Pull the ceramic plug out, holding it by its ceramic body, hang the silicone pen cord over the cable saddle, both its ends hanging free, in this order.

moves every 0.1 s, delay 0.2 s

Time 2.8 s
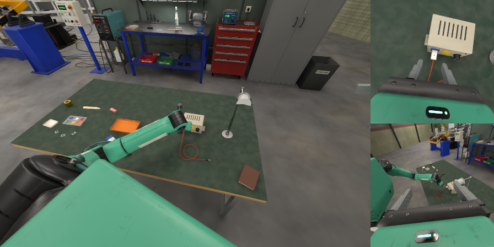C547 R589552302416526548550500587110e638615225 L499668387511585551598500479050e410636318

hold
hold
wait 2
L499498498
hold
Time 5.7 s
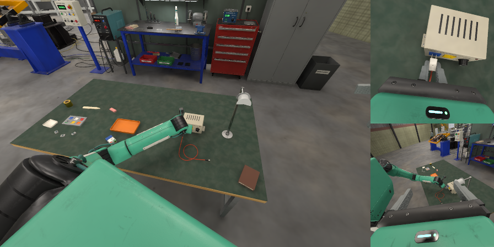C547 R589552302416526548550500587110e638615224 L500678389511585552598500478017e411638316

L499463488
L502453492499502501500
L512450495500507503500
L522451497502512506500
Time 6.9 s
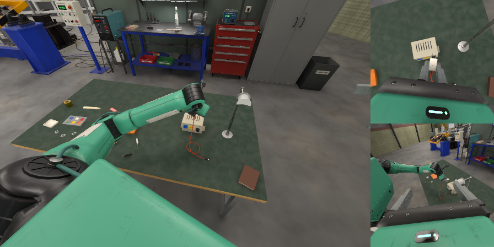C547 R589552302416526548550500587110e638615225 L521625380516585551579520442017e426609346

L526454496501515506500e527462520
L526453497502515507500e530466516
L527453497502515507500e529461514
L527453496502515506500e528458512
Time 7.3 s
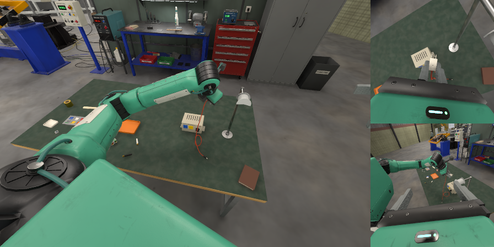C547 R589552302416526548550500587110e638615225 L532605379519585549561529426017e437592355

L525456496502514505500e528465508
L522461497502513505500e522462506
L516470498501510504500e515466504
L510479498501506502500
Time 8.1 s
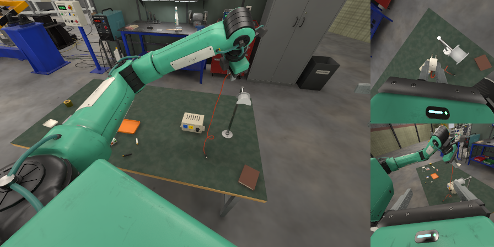C547 R589552302416526548550500587110e638615225 L548578378522586547532539414017e451569360

hold
hold
hold
hold
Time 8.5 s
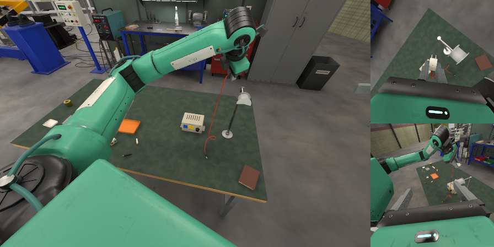C547 R589552302416526548550500587110e638615225 L548578378522586547532539414017e451569360

hold
hold
hold
hold
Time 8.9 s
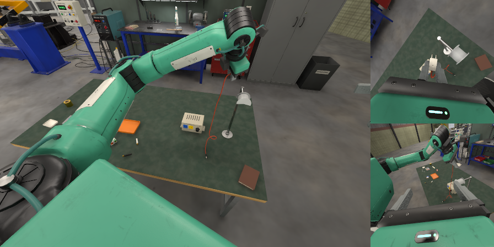C547 R589552302416526548550500587110e638615225 L548578378522586547532539414017e451569360

hold
hold
hold
hold
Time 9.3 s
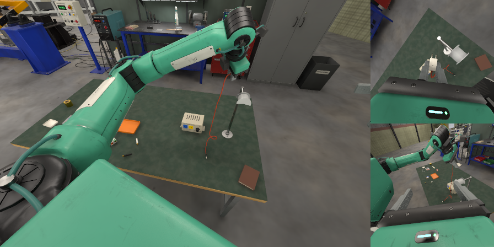C547 R589552302416526548550500587110e638615225 L548578378522586547532539414017e451569360

hold
L506499497500502502500
L514500495501505503500
L525501492503508505500
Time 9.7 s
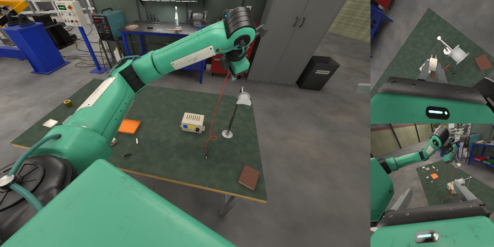C547 R589552302416526548550500587110e638615225 L548578378521586547531539414017e452569360

L534502489504511507500
L540505487504513509500
L542508486504514509500
L541513486504515509500
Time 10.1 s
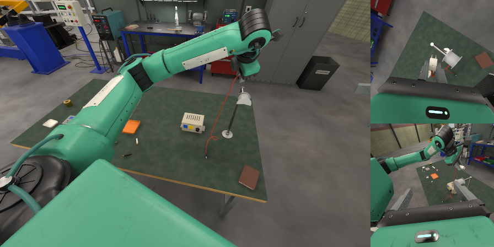C547 R589552302416526548550500587110e638615225 L561579374520586547515545412017e465566358

L539520486504515509500
L536527487505515508500
L534532488505515508500
L530537489504515508500
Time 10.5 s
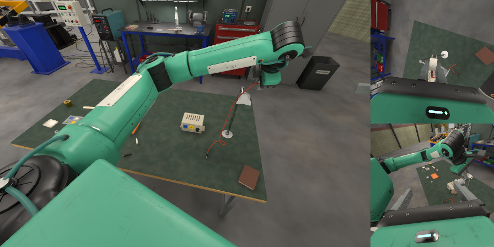C547 R589552302416526548550500587110e638615225 L579587368518586548489551414017e481565354

L525541490504515509500
L517544492505515509500
L511545493505515509500
L504545495504515509500
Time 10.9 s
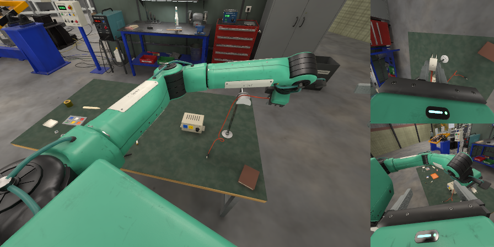C547 R589552302416526548550500587110e637615225 L592607364517585551460553425017e490570350

L497545498504514509500
L490545500504514509500e496522499
L485545501504514510500
L479546503504514511500
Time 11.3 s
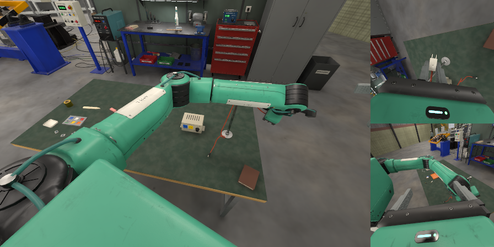C547 R589552302416526548550500587110e637615225 L593624363517584552441551438017e491578349

L475544504504514510500
L472543505504513510500
L471542506504512510500
L471538507504511510500
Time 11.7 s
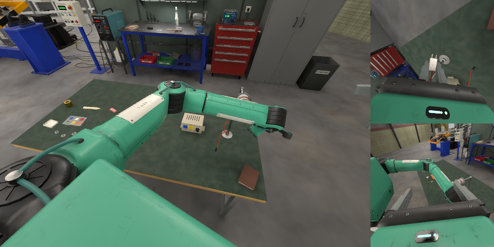C547 R589553302416526548550500587110e637616224 L583647365514582555420542458017e484585351

L473534507503510509500
L479525505502508506500
L485516503501505504500
L492507501
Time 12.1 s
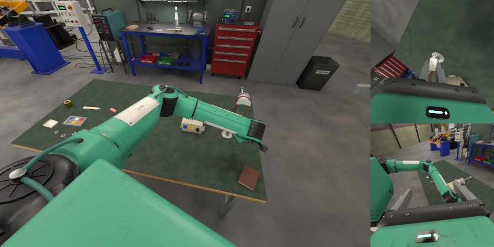C547 R589553302416526548550500587110e638615224 L573662368512581557410533472017e478589352

L497502500500501501500
hold
hold
hold
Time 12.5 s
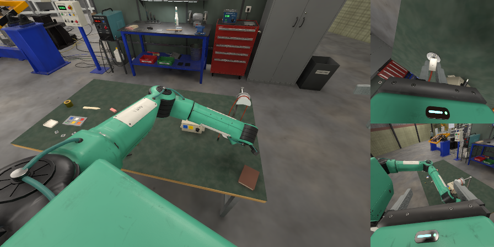C547 R589553302416526548550500587110e638616224 L571664368512582557408531475017e477589352

hold
hold
hold
hold
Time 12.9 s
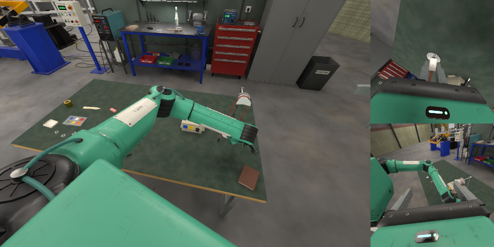C547 R589553302416526548550500587110e638616224 L571664368512582557408531475017e477589352

hold
hold
hold
hold
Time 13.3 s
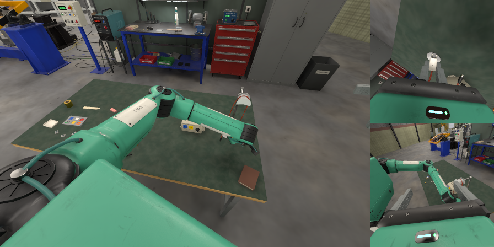C547 R589553302416526548550500587110e638616224 L571664368512582557408531475017e477589352

hold
hold
hold
hold
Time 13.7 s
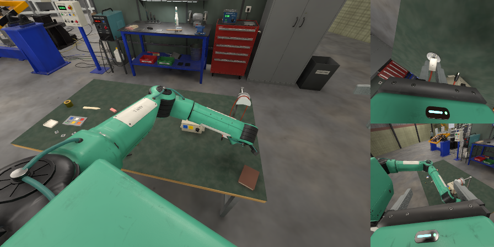C547 R589553302416526548550500587110e638616224 L571664368512582557408531475017e477589352

hold
hold
hold
hold
